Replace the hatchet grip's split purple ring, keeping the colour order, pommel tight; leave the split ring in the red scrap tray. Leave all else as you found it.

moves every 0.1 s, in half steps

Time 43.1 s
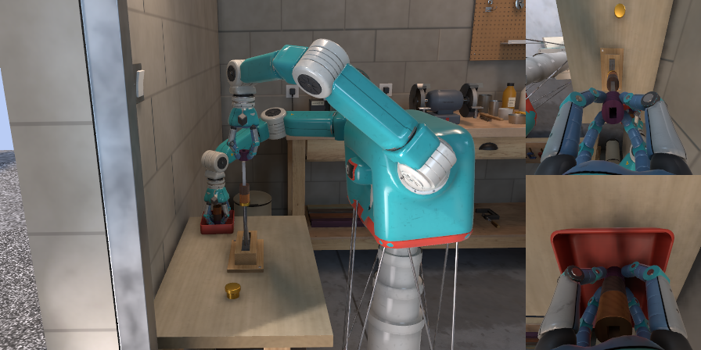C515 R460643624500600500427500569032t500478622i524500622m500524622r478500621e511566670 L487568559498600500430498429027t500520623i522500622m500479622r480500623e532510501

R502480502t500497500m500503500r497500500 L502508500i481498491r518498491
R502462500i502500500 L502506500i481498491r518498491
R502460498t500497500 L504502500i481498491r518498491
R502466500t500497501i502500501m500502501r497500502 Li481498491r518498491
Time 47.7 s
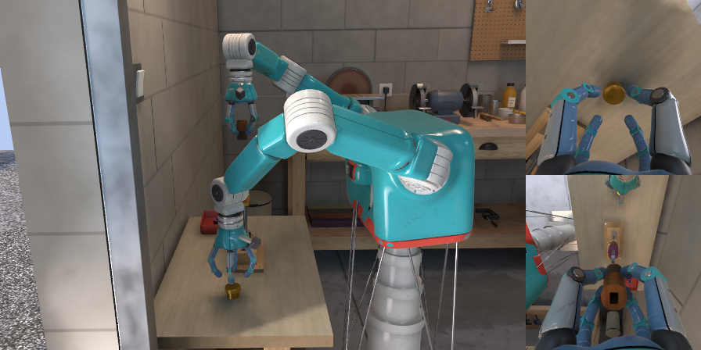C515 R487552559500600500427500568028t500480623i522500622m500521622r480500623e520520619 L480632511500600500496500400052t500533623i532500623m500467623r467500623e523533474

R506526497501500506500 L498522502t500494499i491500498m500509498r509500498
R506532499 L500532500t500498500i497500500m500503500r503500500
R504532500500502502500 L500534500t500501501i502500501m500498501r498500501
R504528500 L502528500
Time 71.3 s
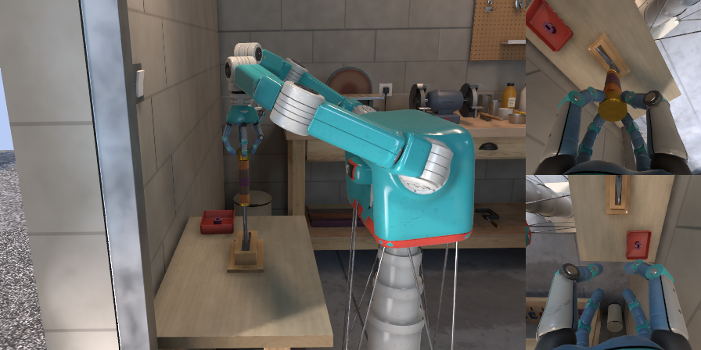C515 R490557617500600500428500569043t500472623i529500623m500529623r472500623e526524676 L487566559500600500600500501033t500523623i524500622m500476622r477500622e519530497

L502496502500618500500t500500501i499500500m500501500r501500500
L502498502500566500500t500502500i501500500m500499500r499500500
L502498502500470500500t500503500i503500500m500497500r497500500
L502498500500404500500t500503499i504500500m500496500r497500500
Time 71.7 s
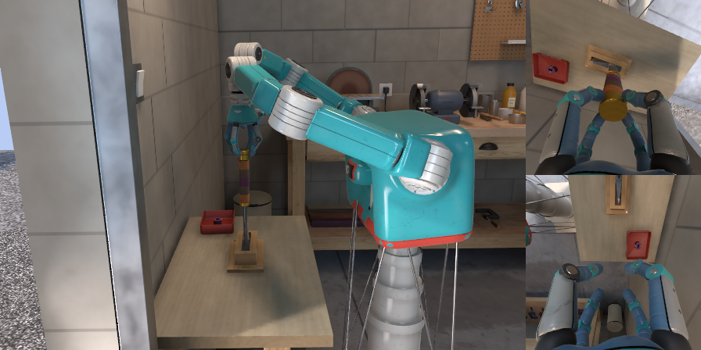C515 R490557617500600500428500569043t500472623i529500623m500529623r472500623e526524676 L487566560500600500593500464037t500525623i525500623m500475623r475500623e518531497

L502498500500384500500t500507500i507500500m500493500r493500500e508480499
L502496500500382500500t500507500r493500500
L502496500500382502500t500505500r495500500
L502498500500380502500
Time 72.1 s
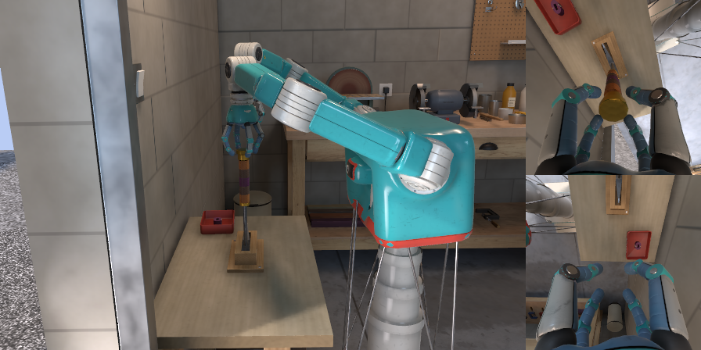C515 R491557617500600500428500569043t500472623i529500623m500529623r472500623e526524676 L487566560500600500587500548051t500532623i532500623m500468623r468500623e520527497

L502498500500380500500
L502496500500380500500e512476503
L502496500500380500500
L502496500500382502500
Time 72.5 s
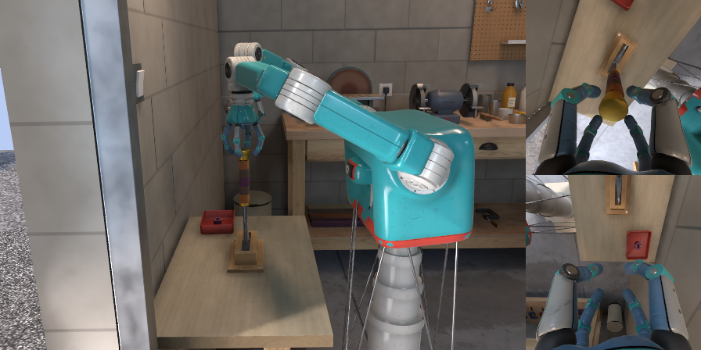C515 R490557617500600500428500569043t500472623i529500623m500529623r472500623e526524676 L487566560500600500516500599052t500533623i532500623m500468623r468500623e522523497

L502498500500382502500
L502498500500382500500
L502496500500382500500e515476509
L502496500500382500500
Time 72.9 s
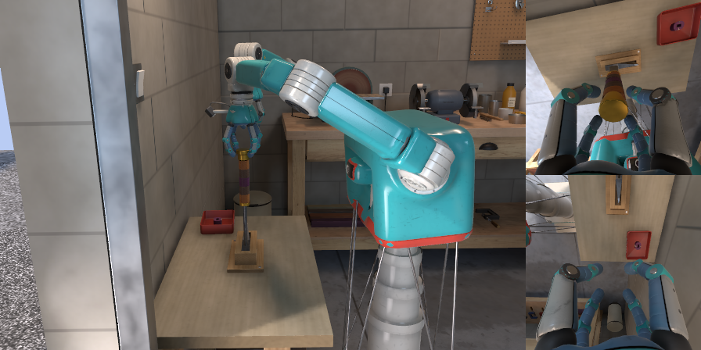C515 R490557617500600500428500569043t500472623i529500623m500529623r472500623e526524676 L487566560500600500433500574052t500533623i532500623m500468623r468500623e525518498

L502496500500382500500
L502496500500382500500
L502498500498382500500
L502498502498384500500e520474516
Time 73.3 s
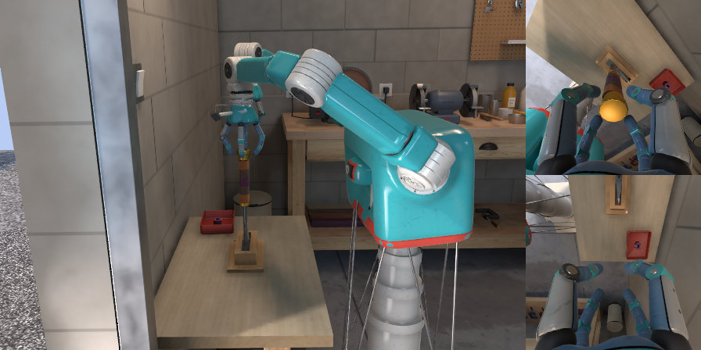C515 R490557617500600500428500569043t500472623i529500623m500529623r472500623e526524676 L487566559501600500400501494052t500533623i532500623m500468623r468500623e528514500

L504496502500384502500
L504496500500382502500
L502498500500380500500
L500498500500382500500t500492500i492500500m500507500r508500500
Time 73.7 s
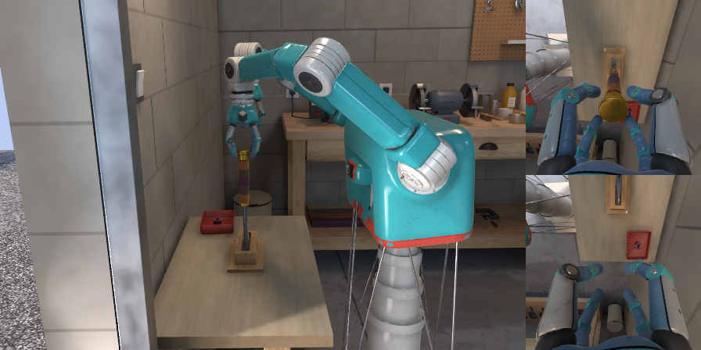C515 R490557617500600500428500569043t500472623i529500623m500529623r472500623e526524676 L487566560500600500442500418052t500533623i532500623m500468623r468500623e533509503

L502496500500382500500t500498500i497500500m500502500r503500500
L502496500500382500500t500493498i489500497m500510497r511500497e525476526
L502496500498384500500t500495500i495500500m500504500r505500500
L502496500498408500500t500496501m500503501
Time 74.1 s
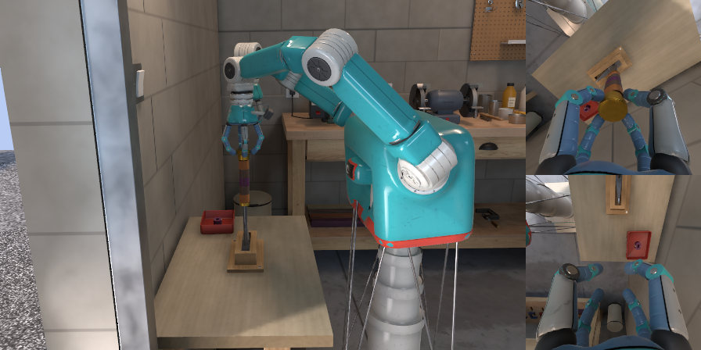C515 R491557617500600500428500569043t500472623i529500623m500529623r472500623e526524676 L487566560500600500527500404038t500526622i525500622m500474621r475500622e538504508

L502498500500454500500t500498501i503500501m500496502r497500501
Lt500497499i495500498m500504499r506500498
Lt500491495i485500493m500514494r515500493
Lt500487494i478500490m500521491r521500491
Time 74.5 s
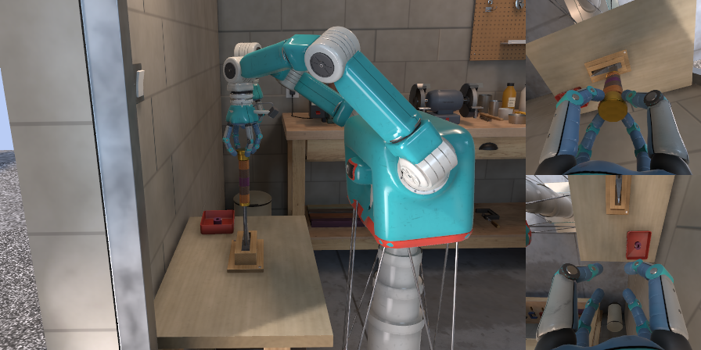C515 R490557617500600500428500569043t500472623i529500623m500529623r472500623e526524676 L487566559501600500546500411036t500524623i525500622m500475622r476500622e539503510

hold
Lt500486494i478500490m500520491r521500490
L502494502m500520491
Lr521500490
Lt500486493i478500489
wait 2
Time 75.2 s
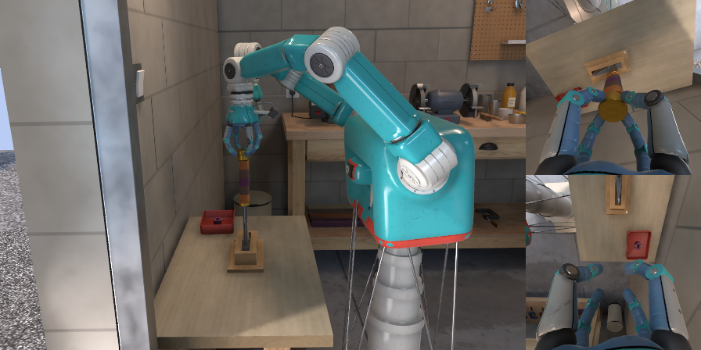C515 R490557617500600500428500569043t500472623i529500623m500529623r472500623e526524676 L487566560501600500545500411034t500523622i524500622m500476622r476500622e539503510

L502494502500550502500
L502494502500600500500
L502496502500618500500
L502496502502618500500
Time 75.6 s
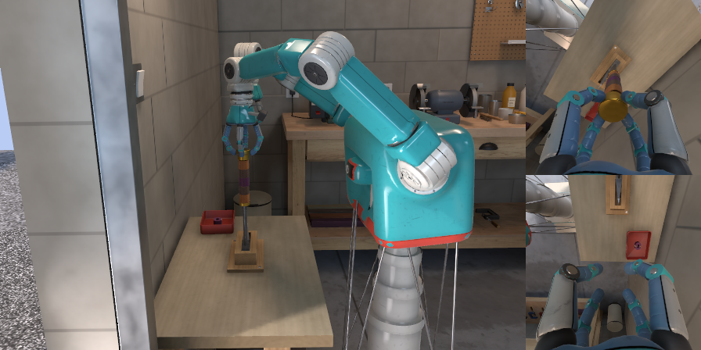C515 R490557617500600500428500569043t500472623i529500623m500529623r472500623e526524676 L487566560500600500477500403034t500523622i524500622m500476622r477500622e535506506

L504496502500620500500
L502496502500618500500
L502496502500618500500
L502496502500618500500
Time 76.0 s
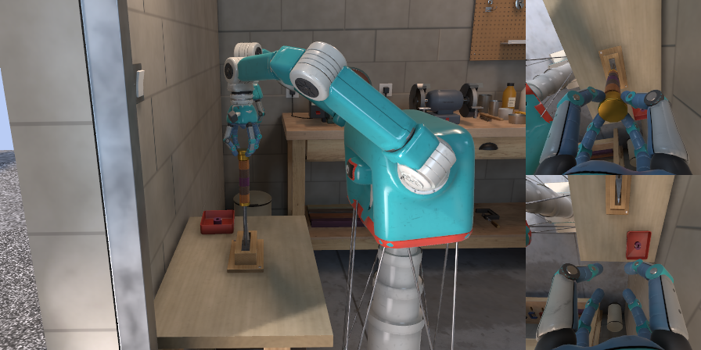C515 R490557617500600500428500569043t500472623i529500623m500529623r472500623e526524676 L487566560500600500410500457034t500523622i524500622m500476622r477500622e530511502

L502496502500618500500e485520491
L502496500500618500500
L502496500500620500500
L502496500500618498500
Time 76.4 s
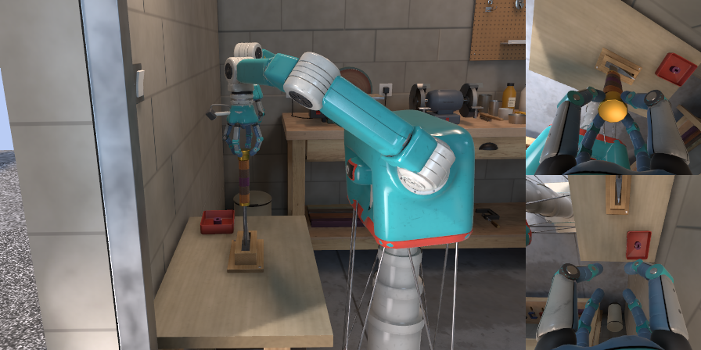C515 R490557617500600500428500569043t500472623i529500623m500529623r472500623e526524676 L487567560500600500410500544034t500523622i524500622m500476622r477500622e527516499

L502496500500618498500
L504496500500618500500e487518493
L504496500500618500500
L502496500500618500500
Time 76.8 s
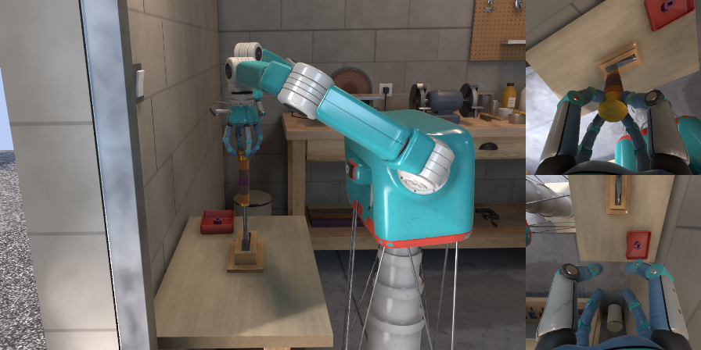C515 R490557617500600500428500569043t500472623i529500623m500529623r472500623e526524676 L487567560500600500477500597034t500523622i524500622m500476622r477500622e524521498

L502496500500618500500
L502496500500618500500
L502496500500616498500e492516499
L502496500500618498500
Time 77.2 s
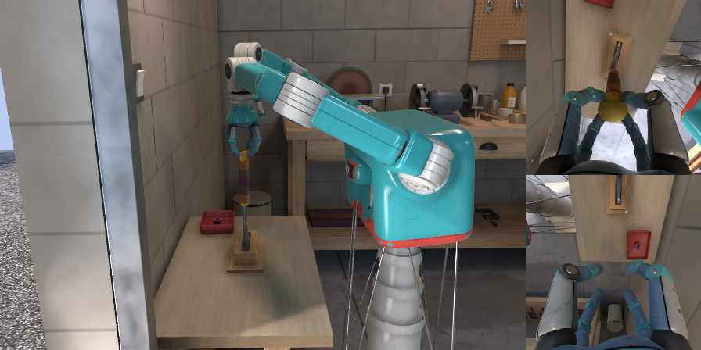C515 R490557617500600500428500569043t500472623i529500623m500529623r472500623e526524676 L487567560500600500561500579034t500523622i524500622m500476622r477500622e521525497

L502496502500618500500
L502496502500620500500i477501489m501520491r521501490
L502496502500620500500i477501489m501520491r521501490
L502496502500618498500t500489495i482501492m501515493r516501493
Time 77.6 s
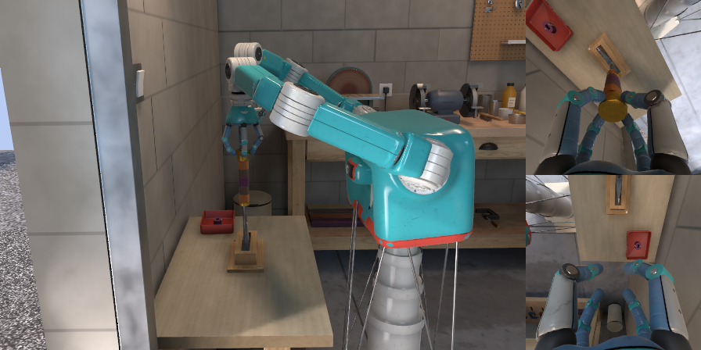C515 R490557617500600500428500569043t500472623i529500623m500529623r472500623e526524676 L487567560500600500600500502034t500523622i524500622m500476622r476500622e519530497

L502496502500618498500t500496498i494500498m500505498r506500498
L502496502500604500500t500501500i501500500m500499500r499500500e496508502
L504496502500520500500t500502500i502500500m500498500r498500500
L504496502500434500500t500503500i503500500m500497500r497500500
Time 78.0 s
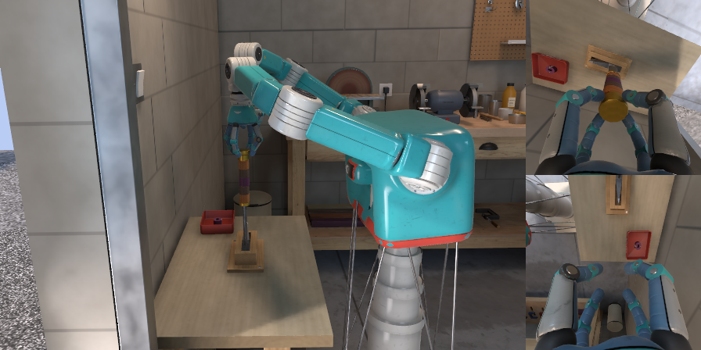C515 R490557617500600500428500569043t500472623i529500623m500529623r472500623e526524676 L487566560500600500593500463038t500526622i526500622m500474622r474500623e518532497

L502496502500392500500t500504500i504500500m500496500r497500500
L502496500500386502500t500505500i505500500m500495500r495500500
L502498498500384502500t500505501i505500501m500495501
L502498500500384500500i504500501e510480499
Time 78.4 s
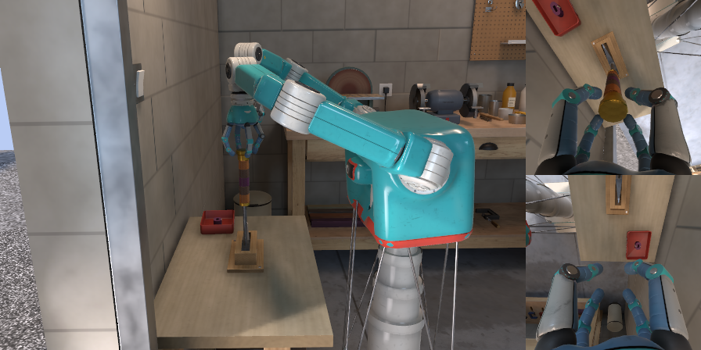C515 R490557617500600500428500569043t500472623i529500623m500529623r472500623e526524676 L487566560500600500589500547048t500531623i530500622m500469623r469500623e519529497

L502496500500384500500t500502501r498500501
L502496500500386500500
L502498500500386500500t500501500i501500500
L500498500500384502500
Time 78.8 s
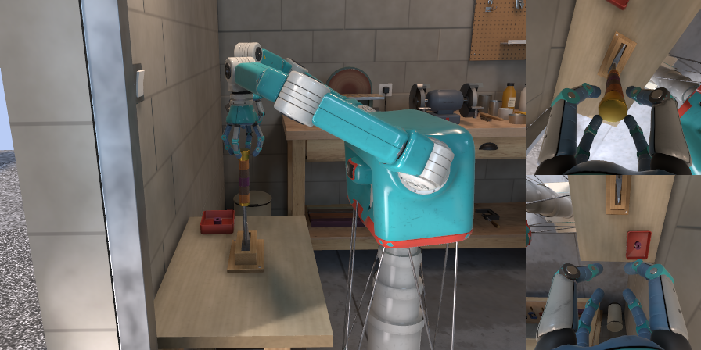C515 R490557617500600500428500569043t500472623i529500623m500529623r472500623e526524676 L487566560500600500522500598051t500532623i532500623m500468623r468500623e521525497

L502496500500384502500e514474503
L504496500500386500500
L502496500500386500500
L500496500500384500500
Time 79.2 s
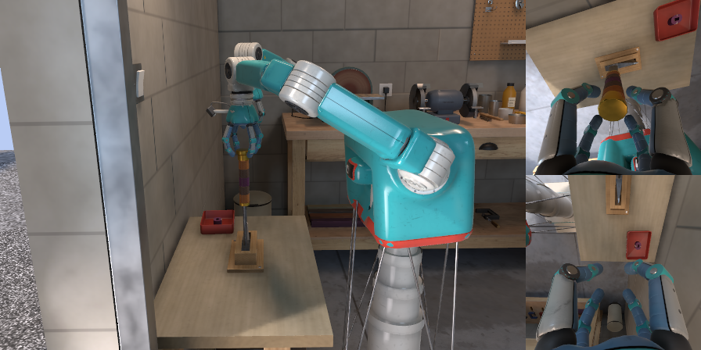C515 R490557617500600500428500569043t500472623i529500623m500529623r472500623e526524676 L487566560500600500439500579051t500533623i532500623m500468623r468500623e524520498

L502496500500384500500
L504496500498386500500
L502498500498386500500e517474512
L502498502500386502500
